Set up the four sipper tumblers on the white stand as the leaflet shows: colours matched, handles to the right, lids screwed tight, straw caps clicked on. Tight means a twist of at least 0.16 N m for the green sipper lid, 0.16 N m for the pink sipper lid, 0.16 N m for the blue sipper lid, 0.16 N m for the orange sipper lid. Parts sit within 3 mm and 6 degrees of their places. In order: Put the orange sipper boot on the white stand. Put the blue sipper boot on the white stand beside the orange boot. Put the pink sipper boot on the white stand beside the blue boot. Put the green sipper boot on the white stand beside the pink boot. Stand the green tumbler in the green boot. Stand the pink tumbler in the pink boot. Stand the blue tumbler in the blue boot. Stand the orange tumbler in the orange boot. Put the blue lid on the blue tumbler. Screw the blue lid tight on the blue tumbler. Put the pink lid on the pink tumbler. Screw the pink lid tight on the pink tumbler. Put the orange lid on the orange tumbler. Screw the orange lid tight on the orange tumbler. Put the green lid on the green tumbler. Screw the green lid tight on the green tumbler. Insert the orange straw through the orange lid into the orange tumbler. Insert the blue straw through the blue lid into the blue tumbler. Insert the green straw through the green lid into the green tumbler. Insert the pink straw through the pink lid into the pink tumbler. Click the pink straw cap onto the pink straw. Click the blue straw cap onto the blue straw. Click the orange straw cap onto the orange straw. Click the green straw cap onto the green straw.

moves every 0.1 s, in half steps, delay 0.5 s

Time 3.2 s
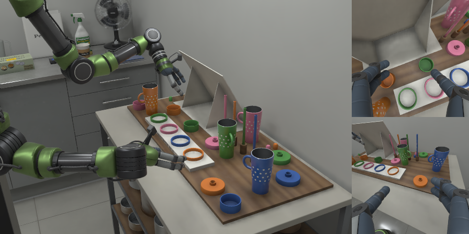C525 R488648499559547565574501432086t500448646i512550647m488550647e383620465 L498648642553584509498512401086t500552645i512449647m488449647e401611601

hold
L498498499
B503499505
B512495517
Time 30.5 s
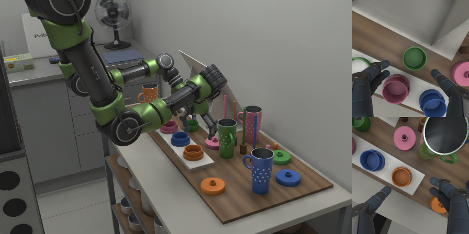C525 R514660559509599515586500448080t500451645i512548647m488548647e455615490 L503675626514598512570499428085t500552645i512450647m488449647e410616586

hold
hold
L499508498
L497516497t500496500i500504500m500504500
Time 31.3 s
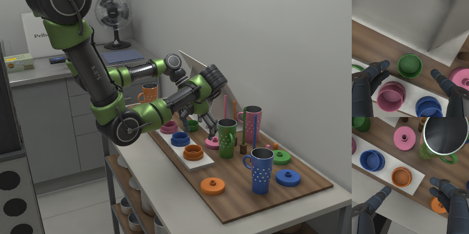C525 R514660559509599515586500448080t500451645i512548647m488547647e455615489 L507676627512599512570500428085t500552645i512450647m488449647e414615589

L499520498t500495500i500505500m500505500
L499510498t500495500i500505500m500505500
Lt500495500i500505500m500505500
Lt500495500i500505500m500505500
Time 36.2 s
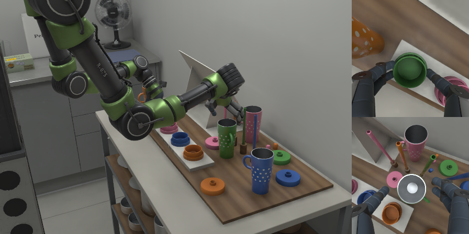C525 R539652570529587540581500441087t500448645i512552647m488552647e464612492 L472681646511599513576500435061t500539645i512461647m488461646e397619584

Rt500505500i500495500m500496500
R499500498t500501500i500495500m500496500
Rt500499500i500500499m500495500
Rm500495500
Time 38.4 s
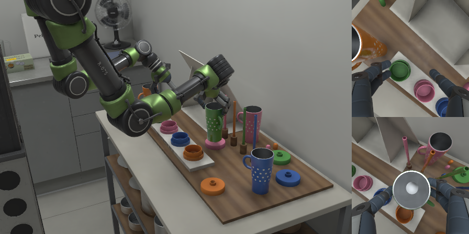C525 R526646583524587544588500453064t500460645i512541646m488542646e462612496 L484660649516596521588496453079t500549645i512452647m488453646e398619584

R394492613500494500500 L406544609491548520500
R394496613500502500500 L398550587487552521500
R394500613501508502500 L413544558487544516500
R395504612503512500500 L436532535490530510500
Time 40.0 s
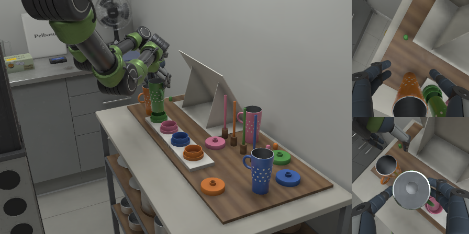C525 R471644646519587546592500461064t500460645i512541646m488542646e451598530 L474660687511599513576500434079t500549645i512452647m488453646e411606616

hold
L499496496
hold
hold
hold
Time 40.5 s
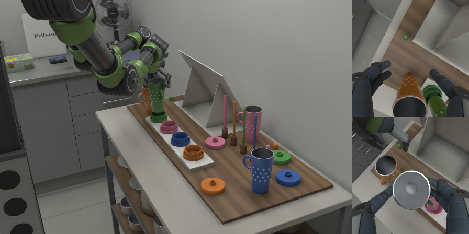C525 R471644646520587546592500460064t500460645i512541646m488542646e450598530 L474660687511599513576500435079t500549645i512452647m488453646e411606616

R499510496
R501522494
R501536494
R501542494
R499542496
R499536496
R497524497
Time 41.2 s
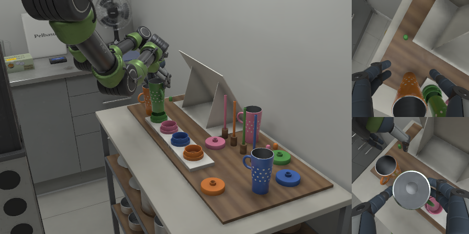C525 R471645646520587546592500460064t500460645i512541646m488542646e450598530 L474660687511599513576500435079t500549645i512452647m488453646e411606615

hold
hold
hold
R499498496t500517498i500485498m500485499 Lt500504501i500496500m500496501
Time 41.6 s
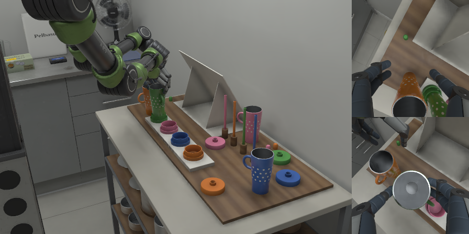C525 R472651645520587546592500460064t500460645i512541646m488542646e451598530 L474660687511599513576500435079t500549645i512452647m488453646e411606615

Rt500506500i500495500m500495500 Lt500506501i500494500m500493501
Rt500499500i500501500m500501500 Lt500505500m500494500
Rt500498500i500502500m500502500
Rt500497500i500503500m500503500
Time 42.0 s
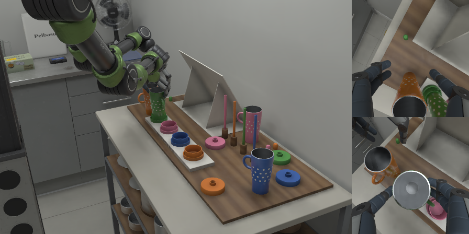C525 R471655646520587546592500460064t500460645i512541646m488542646e451597530 L474660687511599513576500435079t500549645i512452647m488453646e411606615

R499494496t500497500i500504500m500504500 L500494497
R499480496t500489500i500509500m500508500 L499480496
R499460496t500491500i500507500m500506500 L501460494
R503428485i500504500 L507424489505506496500
R510406468503500500500t500499500 L518392480511516491500
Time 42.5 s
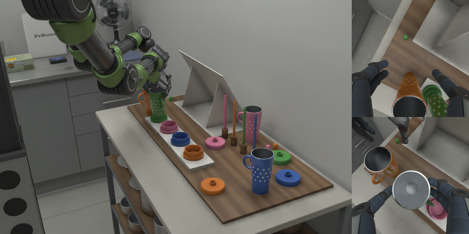C525 R472655646520587546592500460069t500458645i512543646m488543646e451598530 L474660687511599513576500435091t500555645i512447647m488446647e411606616

R527416429515506496500 L536372462523534481500
R543446392531514490500 L554370443534552472500
R556482361544524484500 L571380423545566463500
R563504350552530481500 L586392409551572461500
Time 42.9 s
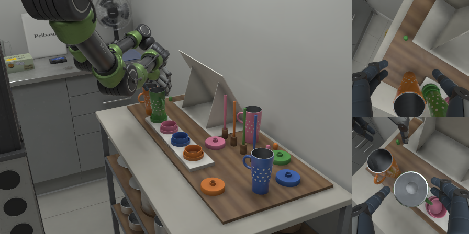C525 R472651645520587546592500460085t500448645i512551646m488550647e451598530 L474656687511598513576500434092t500555645i512447647m488446647e411606615

R569520350550534482500 L595410401554572461500
R571530353546538483500 L600424397552570462500
R573536359533542486500 L604438396546568468500
R575542361519544492500 L607448394538566471500
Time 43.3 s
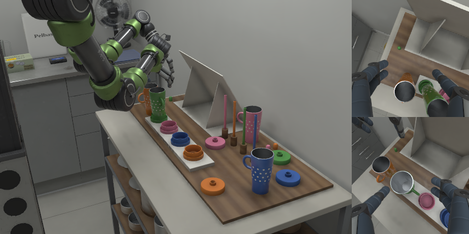C525 R477639634524581553590501456086t500448645i512551646m488551647e450605520 L481636682526594523561502421092t500555645i512447647m488446647e411608612

R574544364503546500500 L610456391528560477500
R572544363491546508500 L612464387517554483500
R570544365479546515500 L615472385504544489500
R567546364472546520500 L617482383493534495500
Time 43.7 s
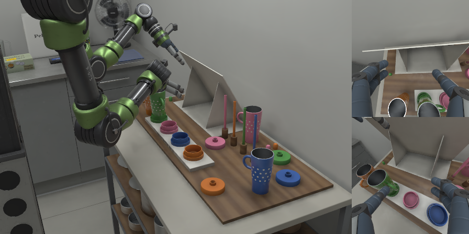C525 R488641610543561566581508441086t500448645i512551646m488551647e441618490 L497621666556576532527520406092t500555645i512447647m488446647e412611604

R563546368469540523500 L616494383481522502500
R553544376472534520500 L614504383474508509500
R538538399480522514500 L614516383467492514500
R523530427488512507500 L612528384464478516500
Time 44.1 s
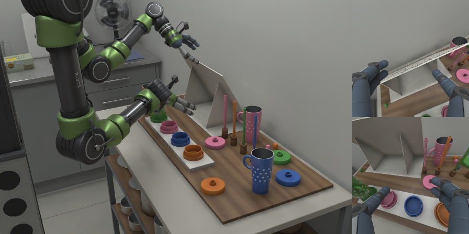C525 R501649588558561555563509423086t500448645i512551646m488551647e433620473 L516614648574564521498533406092t500555645i512447647m488446647e417611601

R510518458 L608544385467466520500
R503508479 L603560389471458524500
R499502493 L595582398476450528500
L587600410480448529500
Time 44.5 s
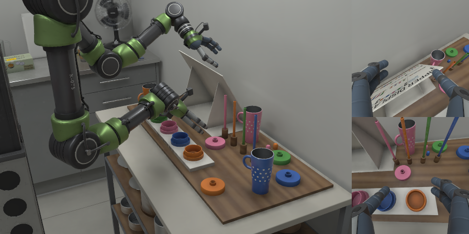C525 R511656566559574531545502411086t500448645i512551646m488551647e429620468 L536613628575566505486523404092t500555645i512447647m488446647e428606600

L569616430486452527500
L549620449493460524500
L527604470497472515500
L511580485
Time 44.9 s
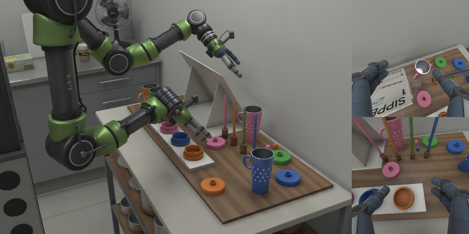C525 R513660559558577527542500409086t500448645i512551646m488551647e427620467 L555621610565576506503505400092t500555645i512447647m488446647e439602595

L500548497
hold
L496508501
hold
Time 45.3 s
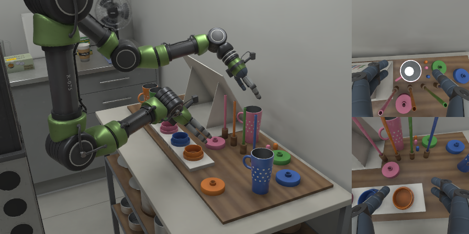C525 R514660559558577527542500409086t500448645i512551646m488551647e427620467 L566640598550586514528500404092t500555645i512447647m488446647e448596588

hold
hold
hold
hold
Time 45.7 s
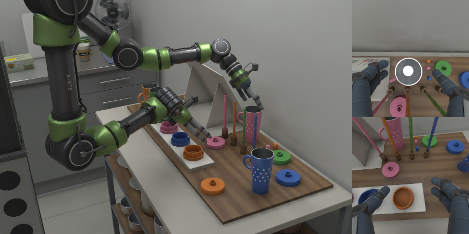C525 R513660559558577527542500409086t500448645i512551646m488551647e427620467 L567649597547587516533500405092t500555645i512447647m488446647e451594587

hold
R497500503 L496498501
hold
hold
R497498500
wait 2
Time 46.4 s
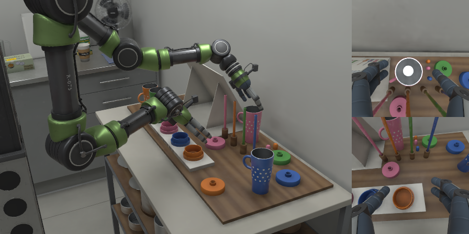C525 R513660559558577527542500409086t500448645i512551646m488551647e427620467 L567649597547587516533500405092t500555645i512447647m488446647e450594587

L499506498
L497518500t500495500i500504500m500504500
L497534500m500505500
L497546500t500494500i500504500m500505500
L497546500t500495500i500505500m500505500
L497538500t500494500m500505500
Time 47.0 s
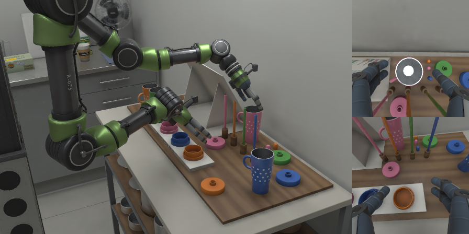C525 R513660559558577527542500409086t500448645i512551646m488551647e427620467 L567649598547587516533500405092t500555645i512447647m488446647e450594587

L497522500t500495500i500505500m500505500
Lt500495500i500505500m500505500
Lt500495500i500505500m500505500
Lt500495500i500505500m500505500
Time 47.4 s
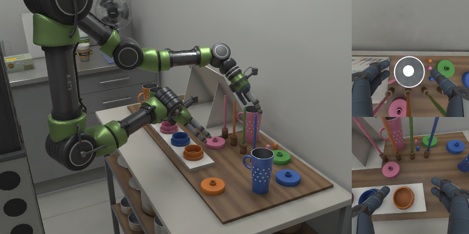C525 R513660559558577527542500409086t500448645i512551646m488551647e427620467 L567654598547587516533500406083t500550645i512450647m488450647e451594587

L497500500t500500501i500505500m500501500
Lt500496500i500503500m500503500
Lt500487498i500508499m500509499
Lt500478495i500515498m500516498
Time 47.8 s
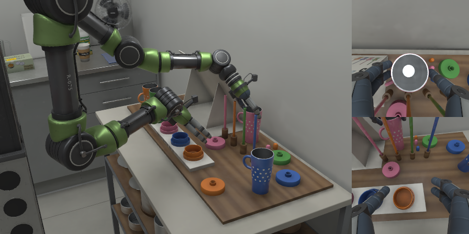C525 R513660559558577527542500409086t500448645i512551646m488551647e427620467 L567659598547587516533500406071t500544645i512456647m488456647e452592587

Lt500477495i500517498m500518498
Lt500477495i500519497m500520497
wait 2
R500492497495496494500t500497500i500503500m500503500 L496482498
R505484493489490486500 L496460498
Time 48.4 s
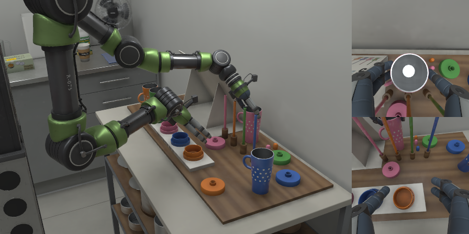C525 R513660559558577527542500409086t500448645i512551646m488551647e427620467 L567659598547587516533500406064t500539645i512459647m488458646e452592587

R513476484479478471500 L497420500
R522470477469466459500 L496384498500498497500
R530468467458454449500m500501500 L489358496502488483500
R535468464451448444500 L480346491503478466500
R537472460449442444500 L463346486501464445500
R537474460447440445500 L448350481498456429500
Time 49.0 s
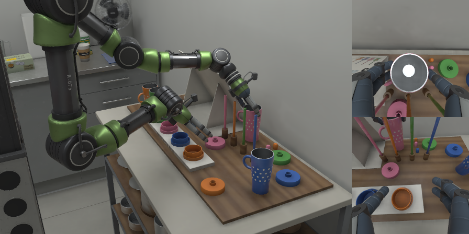C525 R514658559561575526544495411090t500446645i512553647m488553647e427620467 L567656598547587516533500406064t500539645i512459647m488458646e451593587

R537476460445438449500 L424362477495456419500
R537476460443436453500 L405372472493462413500
R538478461442436457500 L382392473497476414500
R538480461441434460500 L366414476503490422500
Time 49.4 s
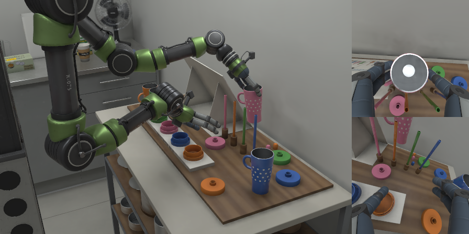C525 R520653554574562528559460430091t500445645i512553646m488554647e427620466 L566634597555581521540497408064t500539645i512459647m488458646e445599585

R541482461440432464500 L358442485516506438500
R541480461439432470500 L356462494532518453500
R542482460436432475500 L360480506551532471500
R542482460435430481500 L365492512570542484500
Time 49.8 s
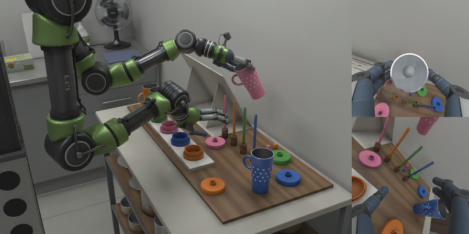C525 R526649547578549538561426470091t500445645i512553646m488554647e426620467 L554611594579551535553473420064t500539645i512459647m488458646e423613578

R544484459432430486500 L379502517580548496500
R545484458431430492500 L394510520586548504500
R548484458431432498500 L410518522589544510500
R550486457432432502500 L421524526591542510500
